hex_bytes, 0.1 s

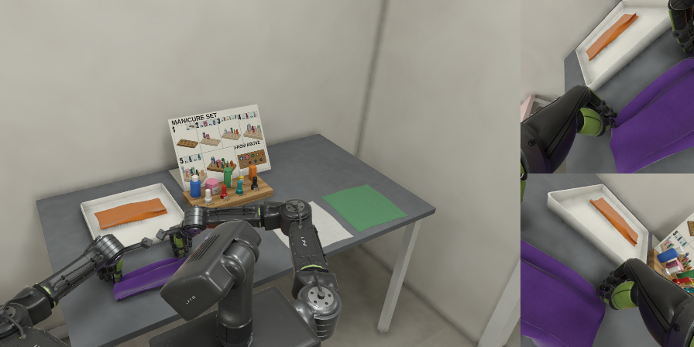R -225 950 1050, 1 100 -2, -57 2 82, 0, tips 15 38 125, 22 53 126, 4 51 127, -13 47 122, -28 49 109. L -397 947 932, 0 100 -1, 46 -1 -89, 0, tips 15 -38 125, 25 -49 125, 3 -50 126, -13 -47 122, -27 -49 110. Base. Camera 967, 2 51 86, 100 -5 0

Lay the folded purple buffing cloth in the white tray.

8057F87D3800800800FFF80080080080080080080080080080080080080080080080180A7CF800800800FFF800800800800800800800800800800800800800800800800800800
